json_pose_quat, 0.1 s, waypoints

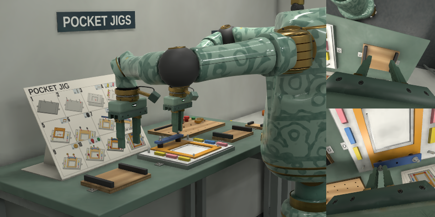R 471 -147 72, 4 -1 -100, 36 93 0, 15. L 487 264 126, 0 0 -100, 35 94 0, 50. Base. Camera -39 1518 479, 31 -93 -19, -95 -32 -2
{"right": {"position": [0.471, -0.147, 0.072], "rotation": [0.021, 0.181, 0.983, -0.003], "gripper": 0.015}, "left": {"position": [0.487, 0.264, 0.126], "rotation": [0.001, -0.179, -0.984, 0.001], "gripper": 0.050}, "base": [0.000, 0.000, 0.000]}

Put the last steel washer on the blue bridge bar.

{"right": {"position": [0.471, -0.147, 0.065], "rotation": [0.016, 0.181, 0.983, -0.001], "gripper": 0.000}, "left": {"position": [0.487, 0.263, 0.126], "rotation": [-0.001, -0.179, -0.984, 0.003]}, "base": [0.001, -0.001, 0.000]}
